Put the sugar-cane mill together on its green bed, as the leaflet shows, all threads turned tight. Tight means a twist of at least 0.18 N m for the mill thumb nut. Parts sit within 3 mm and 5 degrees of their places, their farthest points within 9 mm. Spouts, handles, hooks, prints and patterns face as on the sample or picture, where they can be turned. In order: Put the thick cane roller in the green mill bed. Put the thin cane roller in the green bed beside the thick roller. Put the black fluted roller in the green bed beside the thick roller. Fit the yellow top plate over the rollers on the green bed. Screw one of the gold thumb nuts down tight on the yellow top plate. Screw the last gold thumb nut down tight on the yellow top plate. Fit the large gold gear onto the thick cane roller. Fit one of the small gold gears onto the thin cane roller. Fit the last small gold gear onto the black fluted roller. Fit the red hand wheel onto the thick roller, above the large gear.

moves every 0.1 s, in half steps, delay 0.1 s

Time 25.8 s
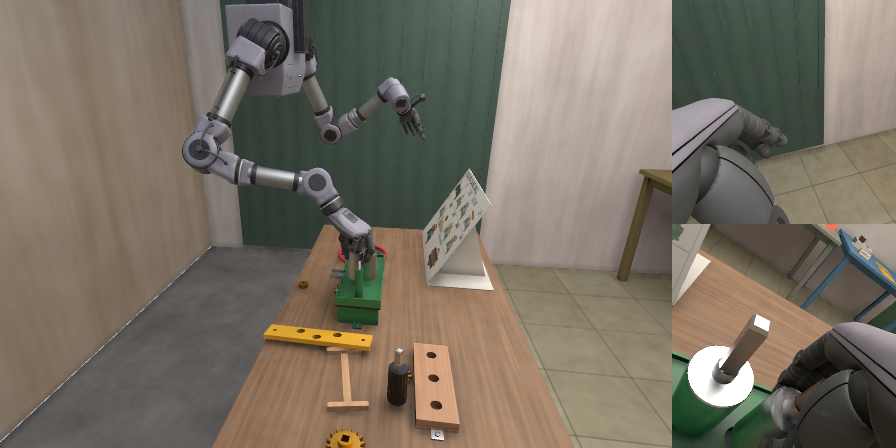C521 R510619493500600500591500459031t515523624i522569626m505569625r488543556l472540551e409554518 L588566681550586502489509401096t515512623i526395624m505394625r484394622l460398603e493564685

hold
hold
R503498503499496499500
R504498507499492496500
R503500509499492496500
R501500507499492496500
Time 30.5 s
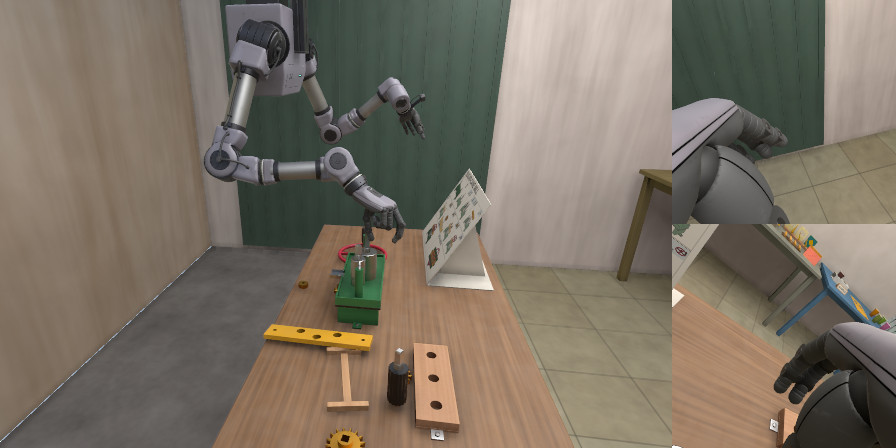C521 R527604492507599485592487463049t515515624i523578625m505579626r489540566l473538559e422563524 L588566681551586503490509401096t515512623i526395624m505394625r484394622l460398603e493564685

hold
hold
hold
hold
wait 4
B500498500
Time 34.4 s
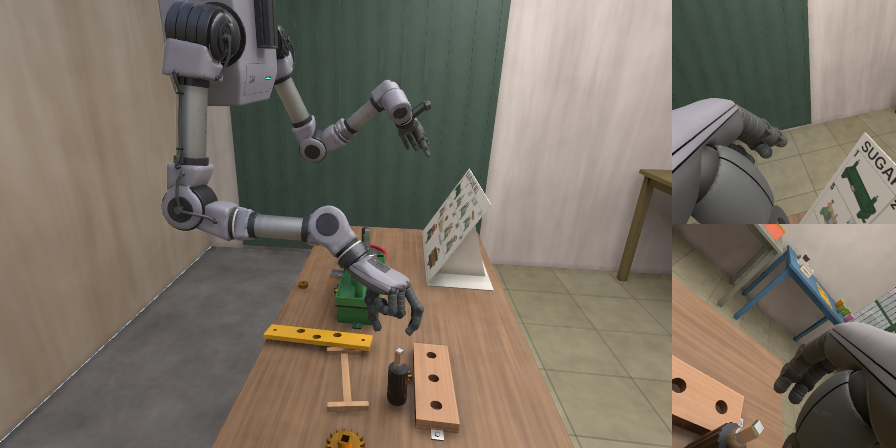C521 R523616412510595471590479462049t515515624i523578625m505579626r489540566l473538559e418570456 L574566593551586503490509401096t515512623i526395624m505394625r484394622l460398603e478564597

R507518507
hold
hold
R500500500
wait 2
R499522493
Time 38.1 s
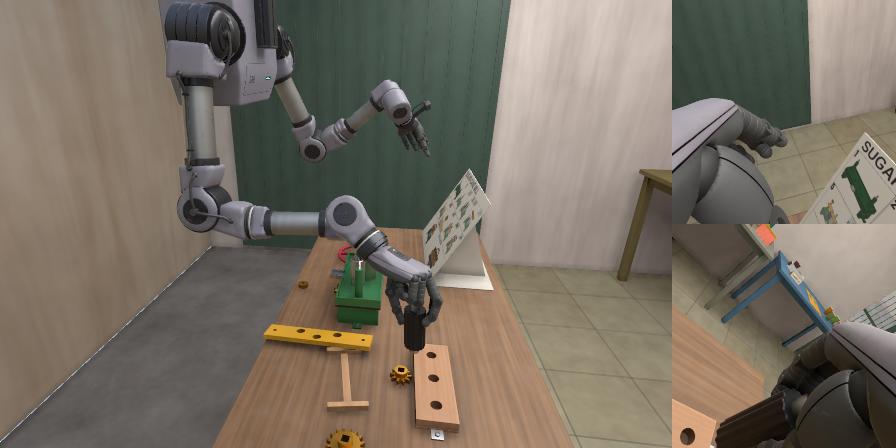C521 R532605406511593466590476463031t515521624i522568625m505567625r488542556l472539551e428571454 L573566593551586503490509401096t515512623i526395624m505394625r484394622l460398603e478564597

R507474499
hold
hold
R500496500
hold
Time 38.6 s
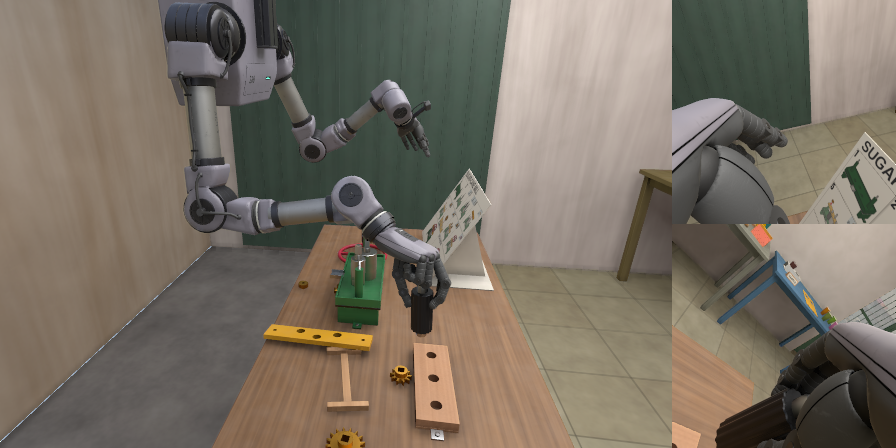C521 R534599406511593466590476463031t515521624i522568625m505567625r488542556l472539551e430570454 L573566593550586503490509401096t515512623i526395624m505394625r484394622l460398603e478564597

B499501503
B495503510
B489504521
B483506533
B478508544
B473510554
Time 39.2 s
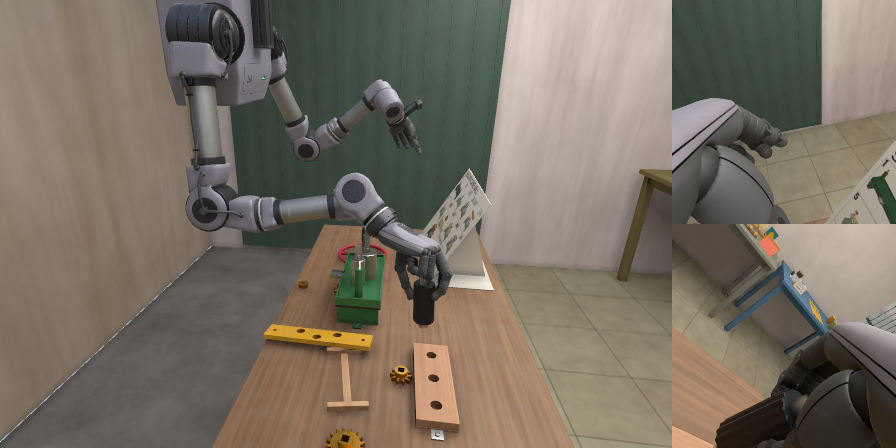C521 R537598415513593466592476468031t515521624i522568625m505567625r488542556l472539551e431570456 L565566604550586506496509400096t515512623i526395624m505394625r484394622l460398603e470564602

B469511561
B465512568
B462512574
B461512576
B461513576
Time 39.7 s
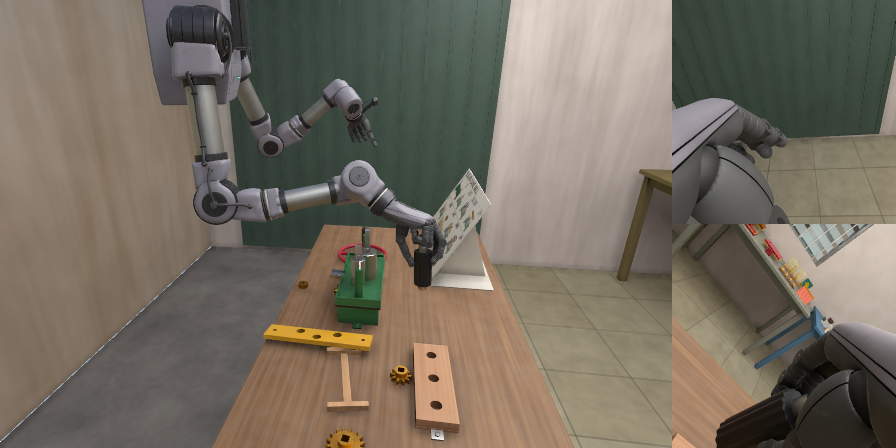C521 R543598452520593470597476491031t515521624i522568625m505567625r488542556l472539551e430571467 L525566642547586517520509402096t515512623i526395624m505394625r484394622l460398603e433563618

B461513578
B462512575
B464512571
B466511567
B469510561
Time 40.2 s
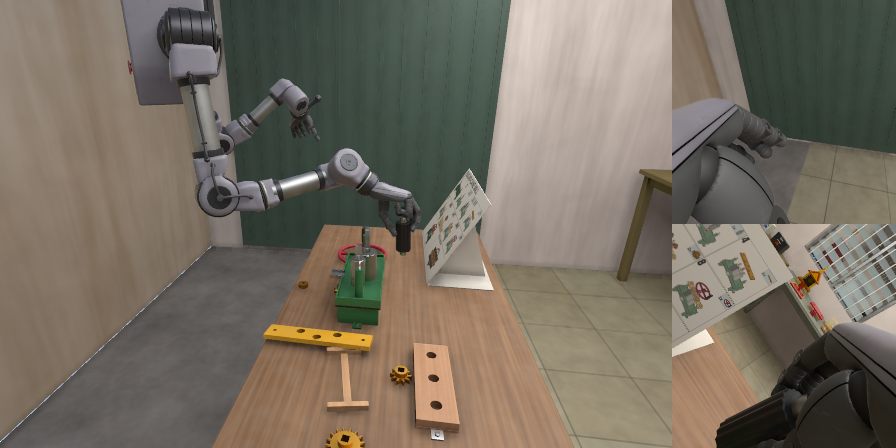C521 R540598492527593476596476516031t515521624i522568625m505567625r488542556l472539551e426571478 L473566671542586529544509411096t515512623i526395624m505394625r484394622l460398603e386563624

R501496499 B474509551
B479508542
B484506533
B490504521
B495502510
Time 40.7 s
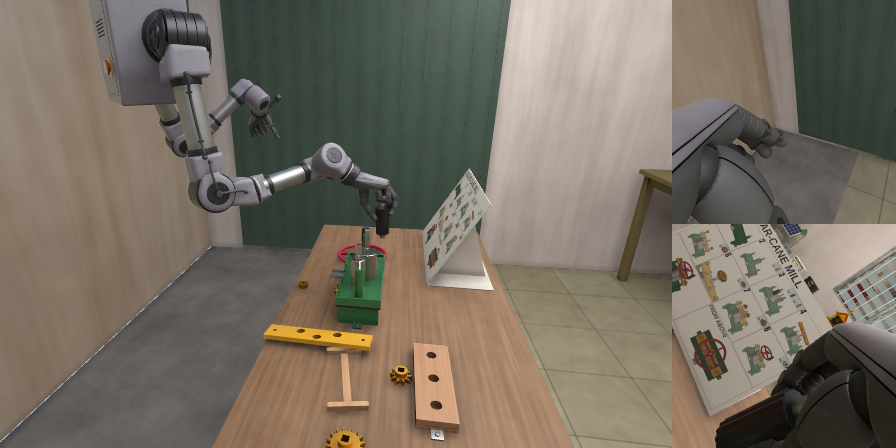C521 R529599523531593483590476536031t515521624i522568625m505567625r488542556l472539551e422571484 L426566684534586537562509422096t515512623i526395624m505394625r484394622l460398603e356563620

hold
hold
hold
hold
R480492494
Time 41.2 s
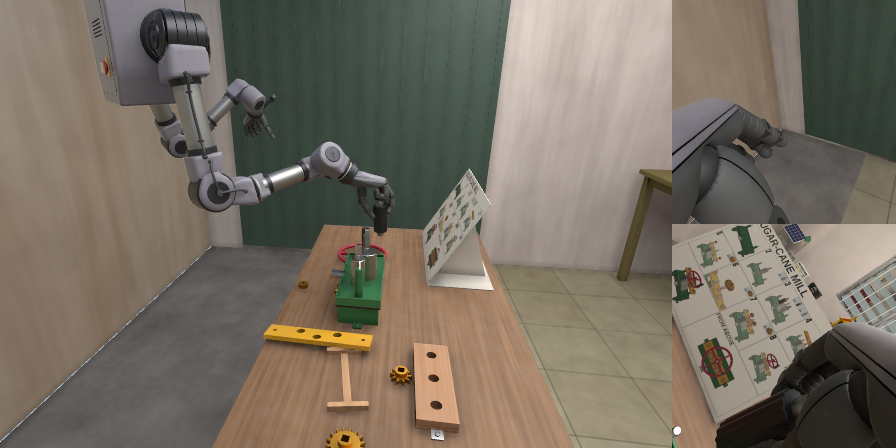C521 R528598525532593483590476537031t515521624i522568625m505567625r488542556l472539551e421570485 L423566684534586538563509423096t515512623i526395624m505394625r484394622l460398603e353564620

R461492487500502500500
R444518484
R443548483500504500500
R454572486
R475580491500502500500t502536487m500482492r500501499l500501500
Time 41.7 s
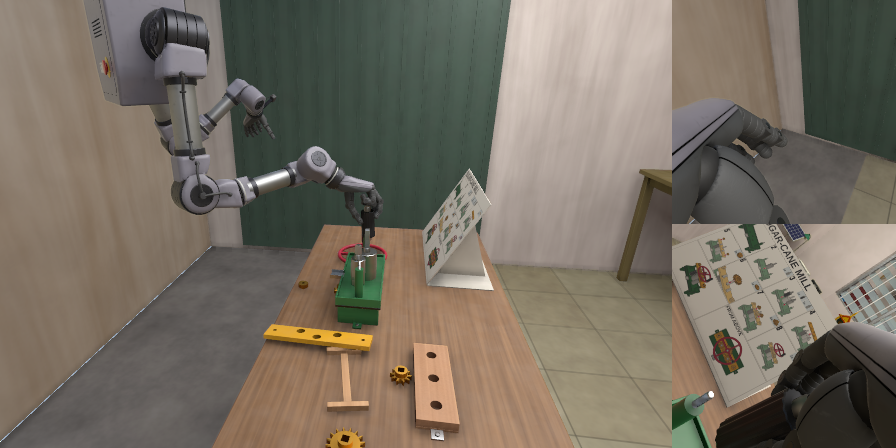C521 R518603522532593483590476536031t515521624i522568625m505567625r488542556l472539551e411571481 L423566685534586538563509423096t515512623i526395624m505394625r484394622l460398603e353564620

R492564497500502500500
R496544498500502500500
R499522499
hold
hold
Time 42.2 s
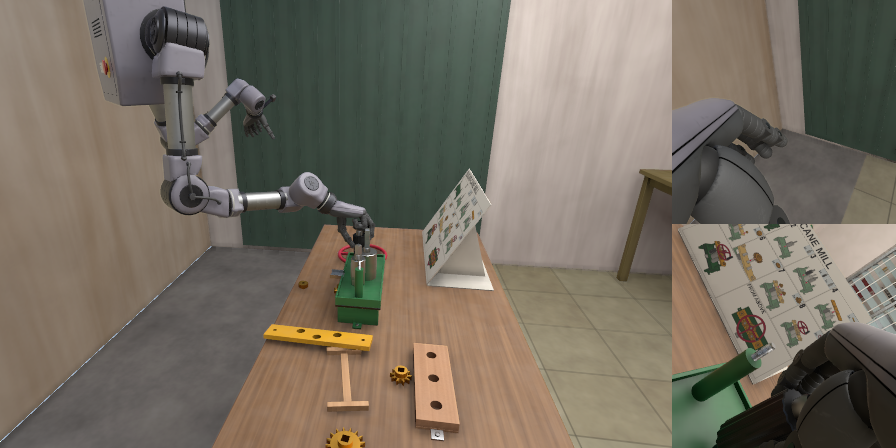C521 R514619520531593482591476534031t514521624i522568625m505567625r488543555l472540551e407571481 L423566685534586538563509423096t515512623i526395624m505394625r484394622l460398603e353564620

hold
hold
hold
Rt505536487
R503496500
hold
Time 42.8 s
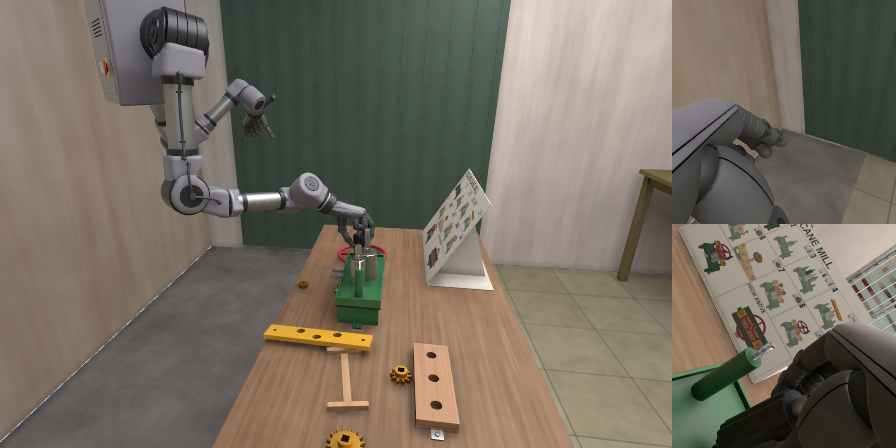C521 R514619520531593482591476534031t514521624i522568625m505567625r488543555l472540551e407570481 L423566684534586538563509423096t515512623i526395624m505394625r484394622l460398603e353564620

hold
hold
hold
R502498496500500503500
R504498493501498504500
R506498492501498507500
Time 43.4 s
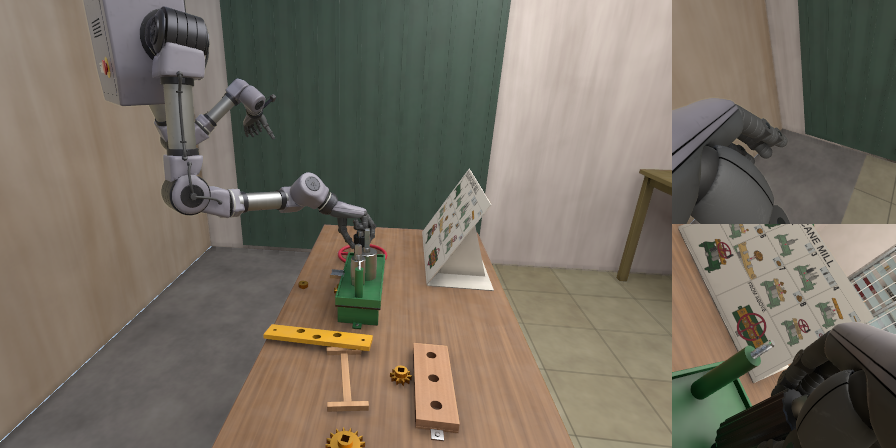C521 R514619520530594482591477534031t515521624i522568625m505567625r488543555l472540551e407570481 L423566685534586538563509423096t515512623i526395624m505394625r484394622l460398603e353564620

R505500490501498507500
R503502494
R500506497
R500508500
R501508501
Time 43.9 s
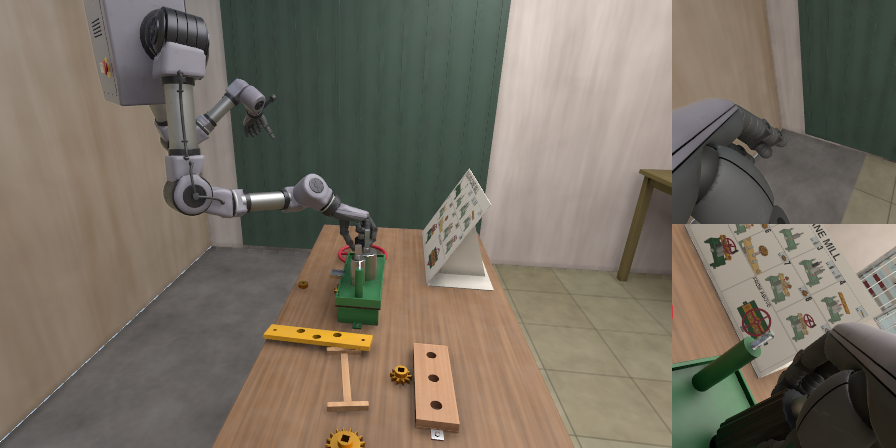C521 R515621518527595483591480535031t515521624i522568625m505567625r488543555l472540551e409570479 L423566685534586538563509423096t515512623i526395624m505394625r484394622l460398603e353564620

R501506501
R501508501
R500508500
R500506500
R500508500
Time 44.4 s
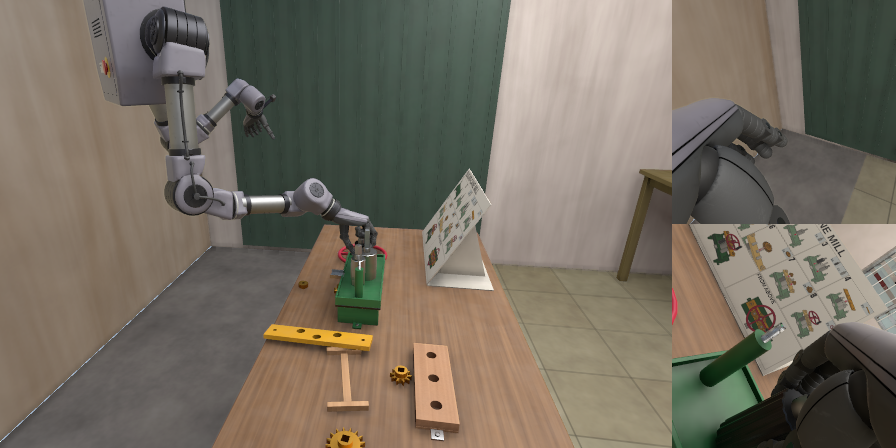C521 R515624518527595483591480535031t515521624i522568625m505567625r488543555l472540551e410570479 L423566684534586538563509423096t515512623i526395624m505394625r484394622l460398603e353564620

R501508501
R501508501
R500508500
R500496500
hold
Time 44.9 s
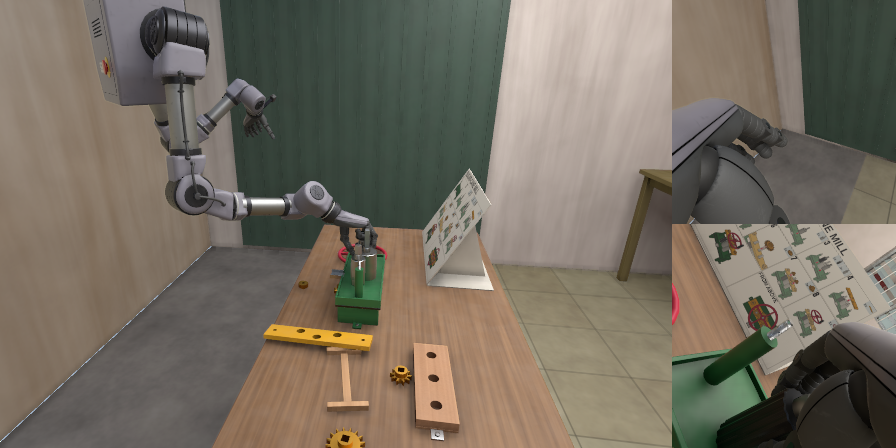C521 R515626518527595484591480535031t514521624i522568625m505567625r488543555l472540551e410570480 L423566684534586538563509423096t515512623i526395624m505394625r484394622l460398603e353563620

hold
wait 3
R500502497t503528492i499487497m500486494
Rt501510498i500496499m500495498
Rt500499500i500501500m500501500
hold
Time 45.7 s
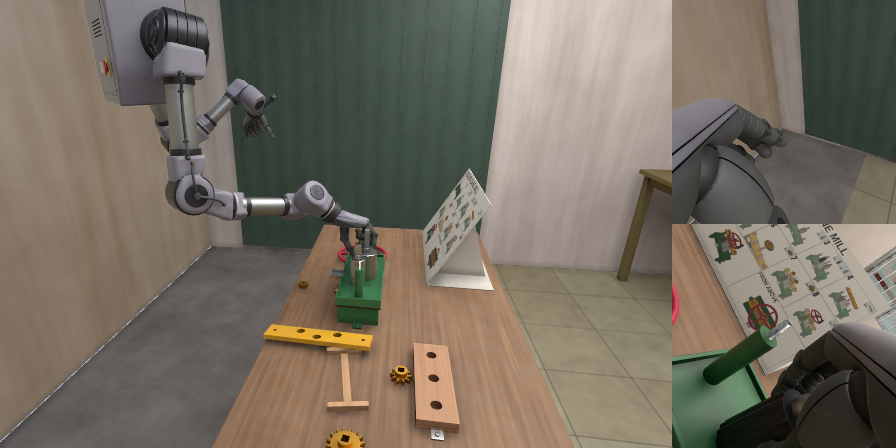C521 R515626518527595484591480535033t515520624i522569625m505568625r488543555l472540551e410570480 L423566685534586538563509423096t515512623i526395624m505394625r484394622l460398603e353563620

Ri500501500
Rt500500499m500501500
Rt500498500i500503500m500503500
Rt500495500i501507500m500508500r500499503l500499502
Ri501508500m500508500r500499505l500499504
R499498501t500499500i500504500m500505500r500499506l500499504
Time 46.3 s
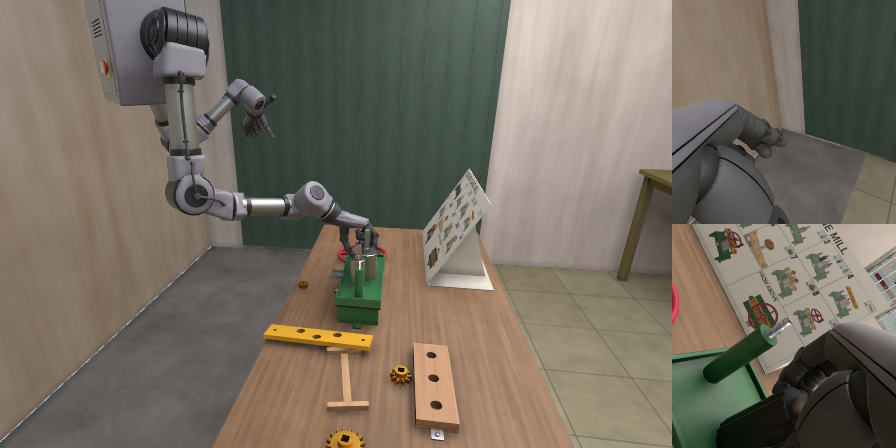C521 R515626518527595483591480535044t514515624i523575625m505575626r488542557l472540552e410570479 L423566684534586538563509423096t515512623i526395624m505394625r484394622l460398603e353564620

R496482504r500499506l500499505
R493464507r500499505l500499504
R491458508500498500500l500499503
R490456510500494503500t500501500r500500502l500499502
R487454509500484508500r500499501
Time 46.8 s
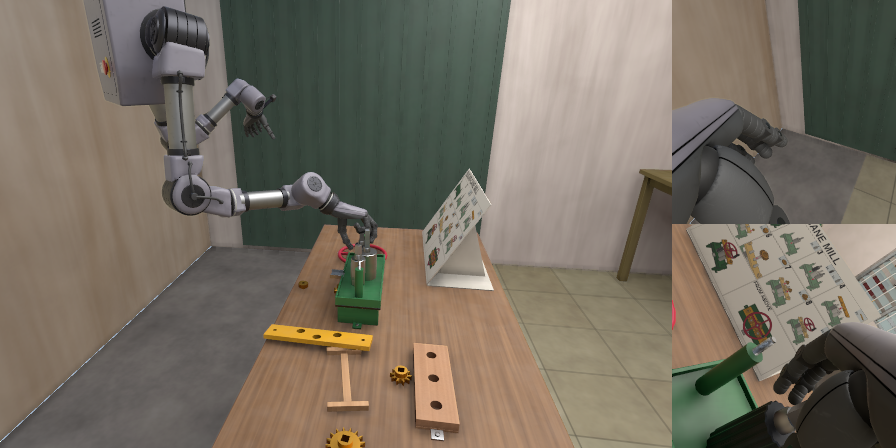C521 R513618520527595484591480537047t515515624i523578625m505578626r489541565l473538559e408570480 L423566684534586538563509423096t515512623i526395624m505394625r484394622l460398603e353564620

R483452514501472513500t500499500i500502500m500502500
R471462516501466513500t500495500i501505500m500505500
R463478519501464513500t500492500i501508500m500508500
R455500520500464514500
R458518517498468516500
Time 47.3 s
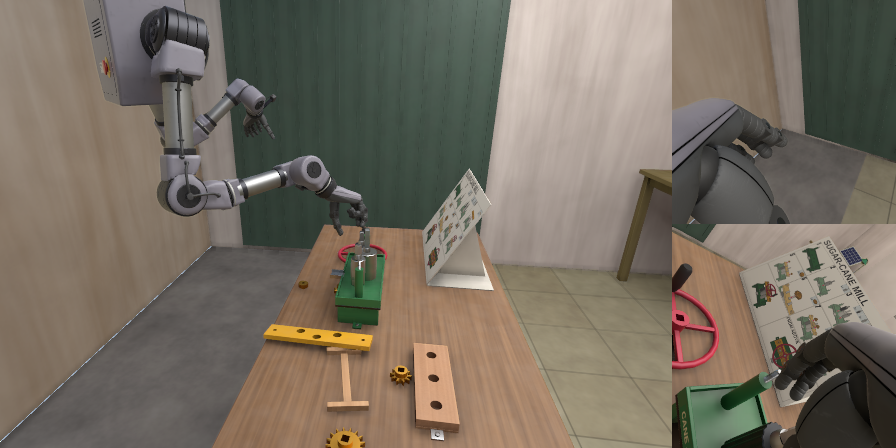C521 R506609524520598491579489561059t515510624i524584625m505584626r489540566l473537559e408569474 L423566684534586538563509423096t515512623i526395624m505394625r484394622l460398603e353564620

R466524513498474513500
R476520506500480508500
R487512504500488506500
R496504501
hold
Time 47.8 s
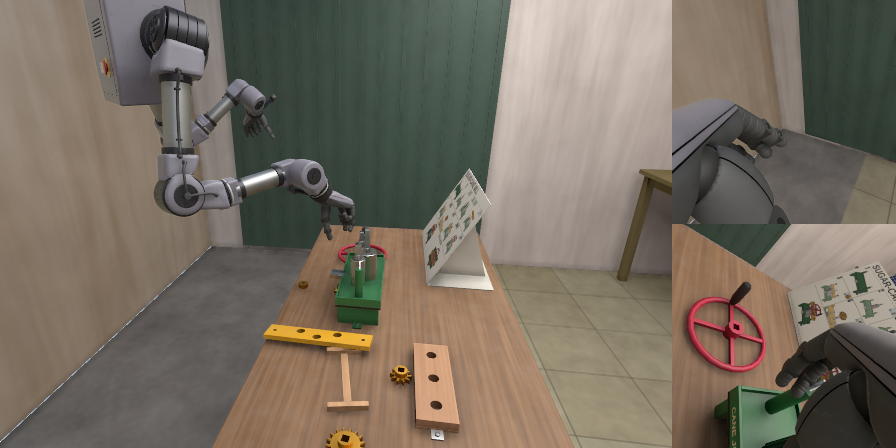C521 R498614527513599493567497575063t515508624i524586625m505586626r489540566l473537559e407569472 L423566684534586538563509423096t515512623i526395624m505394625r484394622l460398603e353564620

hold
hold
hold
R500502500
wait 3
B498498500
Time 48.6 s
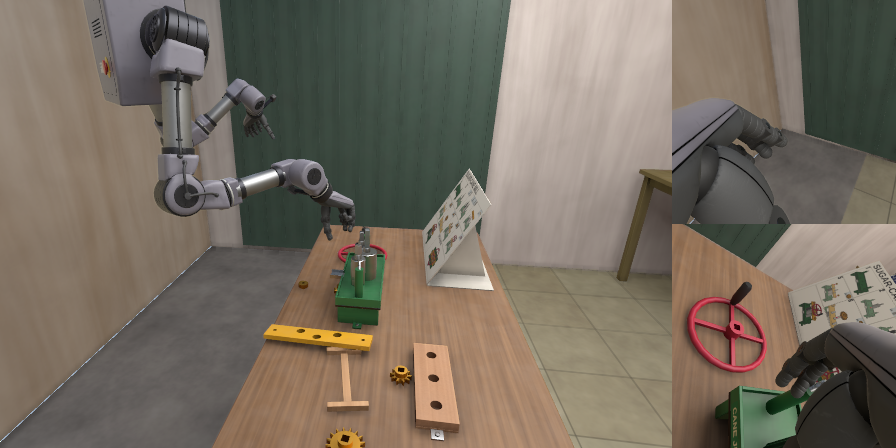C521 R498614527513599493567497574063t515508624i524586625m505586626r489540566l473537559e407569472 L423566684534586538563509423096t515512623i526395624m505394625r484394622l460398603e353564620

B491492500
B482482500
R497500494 B472473499
B464466499
B459462499
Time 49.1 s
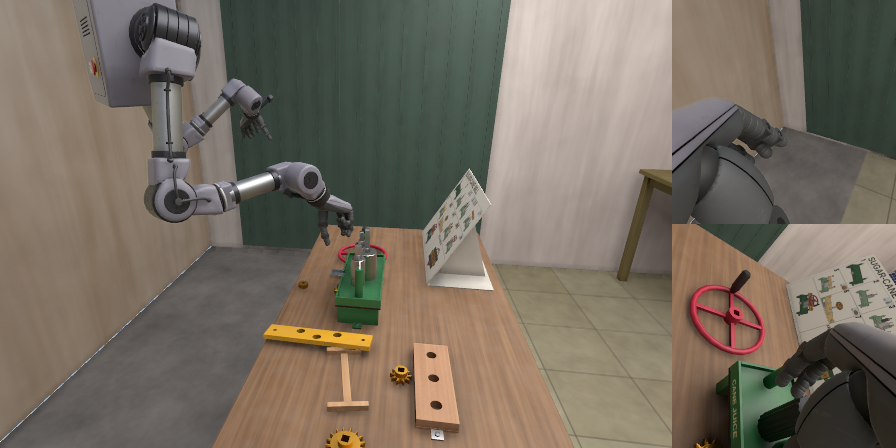C521 R497614517513599493567497574063t515508624i524586625m505586626r489540566l473537559e405569462 L421566675534586538563509423096t515512623i526395624m505394625r484394622l460398603e351563610

B456458499
B455457499
B457459499
B460462499
B465467500
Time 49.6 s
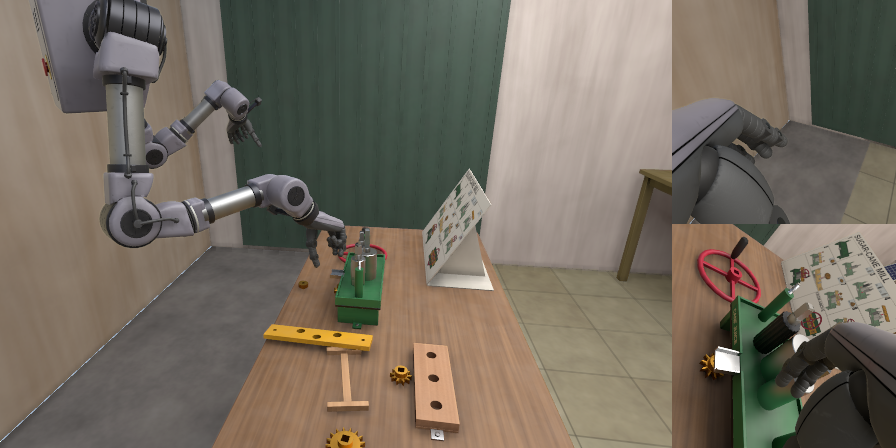C521 R490614482513599493567497574063t515508624i524586625m505586626r489540566l473537559e399569430 L415566640534586538563509423096t515512623i526395624m505394625r484394622l460398603e346564578

B473474500
B482483499
B492492499
hold
hold
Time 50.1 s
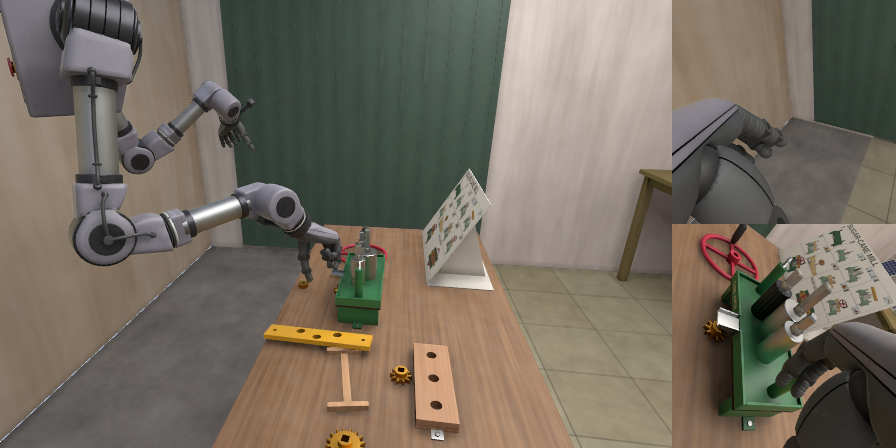C521 R487614466513599493567497574063t515508624i524586625m505586626r489540566l473537559e395569412 L413566624534586537563509423096t515512623i526395624m505394625r484394622l460398603e342564560

hold
hold
hold
hold
R497514494500492503500
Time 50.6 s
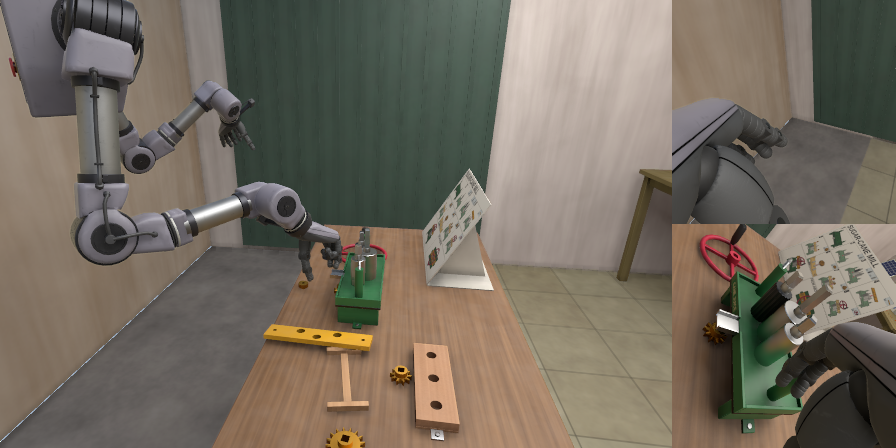C521 R487614467513599493567497574063t515508624i524586625m505586626r489540566l473537559e395569412 L413566625534586538563509423096t515512623i526395624m505394625r484394622l460398603e343564561

R496530487498484507500
R496544481497478508500
R495552480495472510500
R492556477495468513500
R494554479495468513500
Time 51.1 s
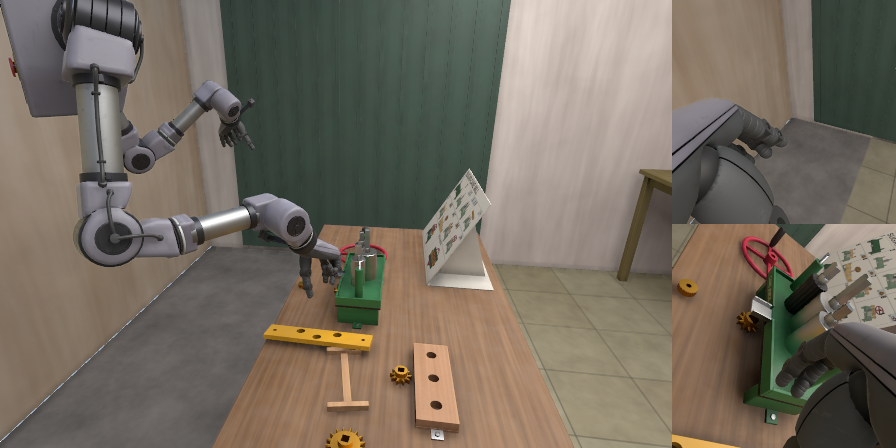C521 R486625463507599492552503585063t515508624i524586625m505586626r489540566l473537559e400567407 L413566625534586538563509423096t515512623i526395624m505394625r484394622l460398603e343564561

R495552480494468511500
R495546483493470510500
R496536487494476508500
R499520493497484506500
R499510496
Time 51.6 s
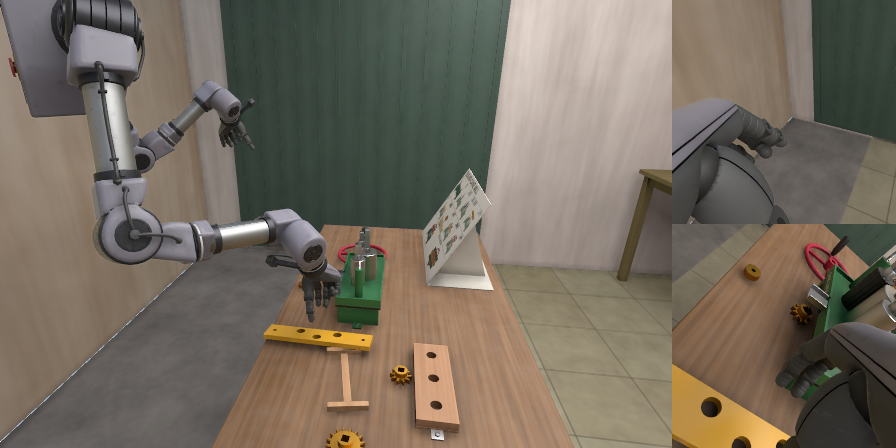C521 R484637458501599487527512596063t515508624i524586625m505586626r489540566l473537559e409566405 L413566625534586538563509423096t515512623i526395624m505394625r484394622l460398603e343564561

R500502500499498501500
hold
hold
hold
hold
R500526497
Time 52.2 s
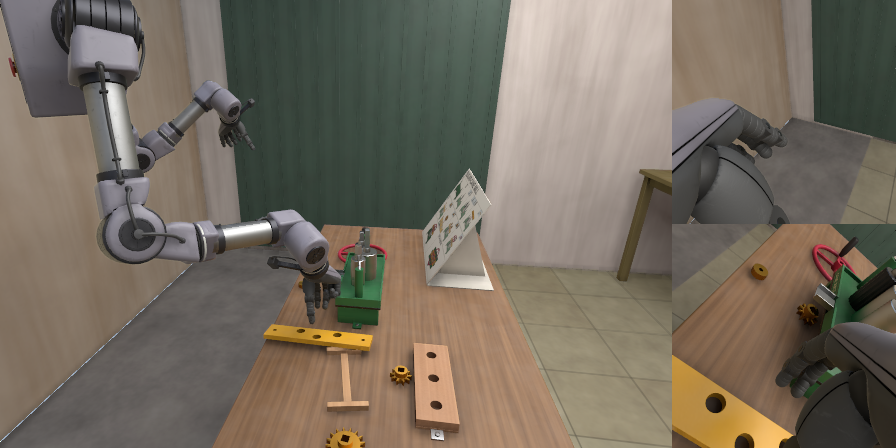C521 R484638458500599487525513596063t515508624i524586625m505586626r489540566l473537559e411566406 L413566625534586538563509423096t515512623i526395624m505394625r484394622l460398603e343564561

R500548494
R499556496
R502552496t500504500i500498500m500498500
R502548496t500507500i500495500m500495500
R500538497m500495500
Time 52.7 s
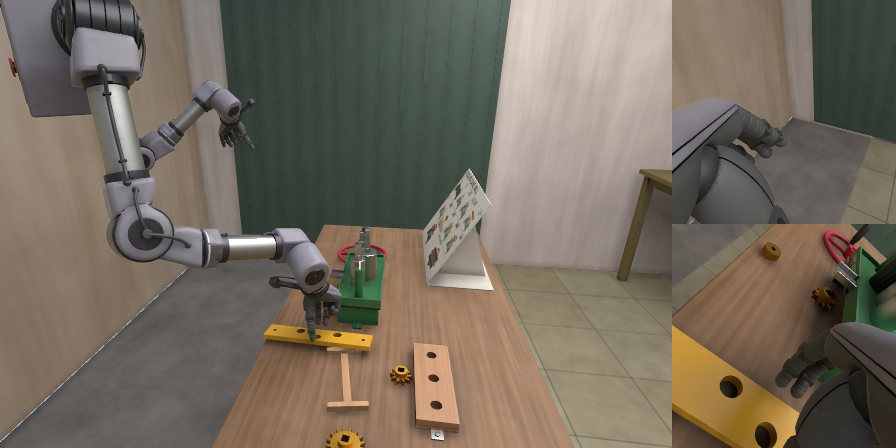C521 R484650457500599487525513596060t515510624i524585625m505585626r489540566l473537559e412567411 L413566625534586538563509423096t515512623i526395624m505394625r484394622l460398603e343564561

R500520497t500505500i500495500m500495500
Rt500499500i500495500m500495500
R500502500t501500500i500499500m500499500
Rt501515498i500494499m500493498r500501499l500500499
Rt503532493i499487498m500487496r500500497l500500497
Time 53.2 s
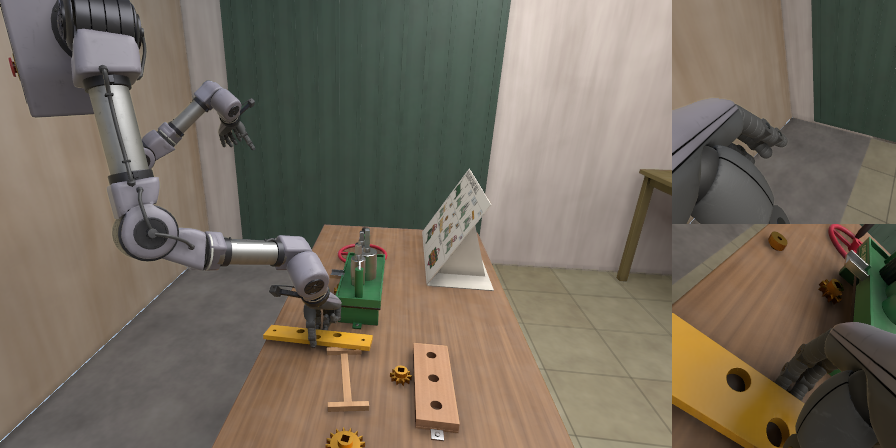C521 R484654456500599487525513596052t515512624i523580625m505580626r489540566l473537559e413568413 L413566625534586538563509423096t515512623i526395624m505394625r484394622l460398603e343564561

Rt504541488i499482497m500482495
R500500500m500482495r500500497l500500497
Rt504540488i498479496m500479494r500500497
Rr500500497l500500498
Rr500500497l500500498
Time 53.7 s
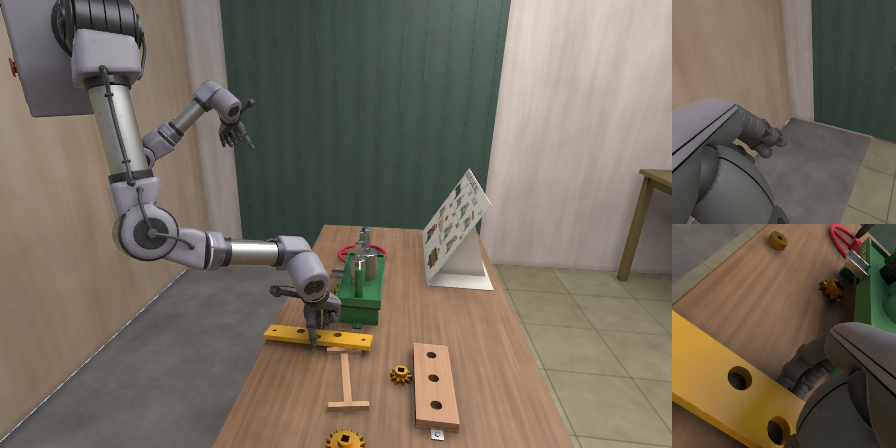C521 R484654456500599487525513596048t514515624i523579625m505579625r489540561l473537555e413568413 L413566625534586538563509423096t515512623i526395624m505394625r484394622l460398603e343564561

hold
Rt505541487m500480494r500501497l500501498
R500498500
R500482500500498500500
R502464496500496500500r500501499l500501499
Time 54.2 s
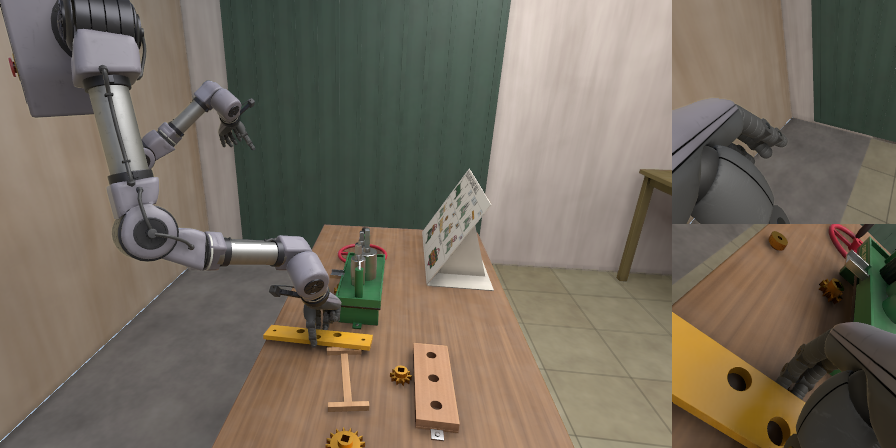C521 R484654456500599486524513596048t514515624i523578625m505579625r488541557l473538552e413568413 L413566625534586538563509423096t515512623i526395624m505394625r484394622l460398603e343564561

R507442488503486500500
R513424479503474500500
R517416468503468500500r500501499l500501499
R518412461504466502500
R521412455506464503500
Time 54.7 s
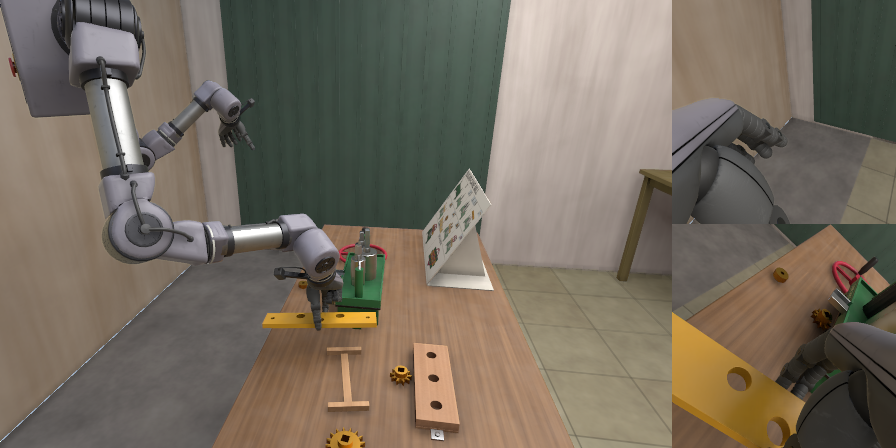C521 R486636451503599489505511599048t514515624i523579625m505579625r488542556l472540551e416563401 L413566625534586537563509423096t515512623i526395624m505394625r484394622l460398603e343563561

R524412453506464503500
R524414450504466502500
R524412447504464502500
R526412446504464504500
R527412447504464504500
